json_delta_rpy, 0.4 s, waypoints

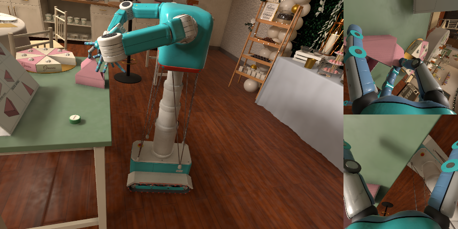R 421 -77 820, 2 16 -99, -100 10 0, 126, tips 0 -104 100, 104 0 100, 0 103 101, -105 0 99. L 480 104 966, 70 -11 -70, 55 72 43, 0, tips 0 4 122, 88 0 115, 0 -4 123, -87 0 116. Base. Camera 178 1215 1346, -14 -84 -52, -99 7 15

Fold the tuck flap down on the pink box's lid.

{"right": {"position": {"x": 0.1, "y": 0.0, "z": -1.9}, "rotation": {"roll": -1.0, "pitch": 0.3, "yaw": -0.1}, "thumb": {"thumb_x": 0.0, "thumb_y": -0.9, "thumb_z": -1.3}, "index": {"index_x": 1.1, "index_y": 0.0, "index_z": -1.4}, "middle": {"middle_x": 0.0, "middle_y": 1.5, "middle_z": -1.9}, "ring": {"ring_x": -1.2, "ring_y": 0.0, "ring_z": -1.8}}, "left": {"position": {"x": -6.3, "y": -3.6, "z": -6.0}, "rotation": {"roll": 19.3, "pitch": 0.4, "yaw": -19.7}, "thumb": {"thumb_x": 0.0, "thumb_y": -24.0, "thumb_z": -19.0}, "index": {"index_x": -9.7, "index_y": 0.0, "index_z": 5.3}, "middle": {"middle_x": 0.0, "middle_y": 33.7, "middle_z": -33.3}, "ring": {"ring_x": 1.9, "ring_y": 0.0, "ring_z": 1.5}}, "base": {"forward": -0.7, "left": 0.0, "turn_left": 0.0}}
